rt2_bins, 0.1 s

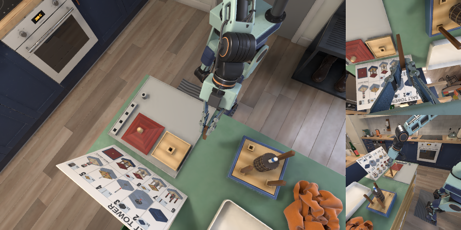R 534 346 255, 47 19 -86, -38 92 -1, 12. Base. Camera 679 473 879, -13 -35 -93, -78 62 -13

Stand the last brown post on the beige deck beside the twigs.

0 116 143 127 128 128 128 255 128 128 128
